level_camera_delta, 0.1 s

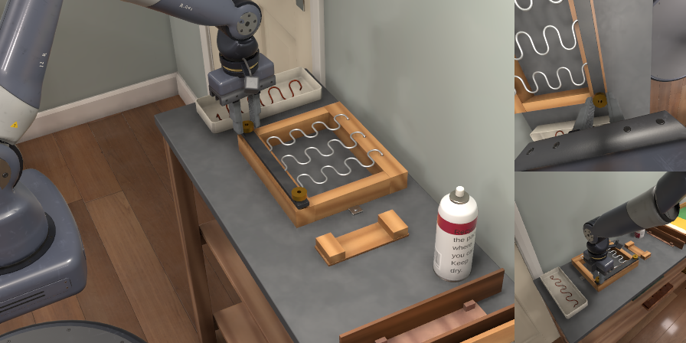R -85 917 1273, 0 100 1, -85 1 -52, 25. Camera 985, -4 63 78, 100 7 0

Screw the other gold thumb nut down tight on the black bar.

R500500499500557501488
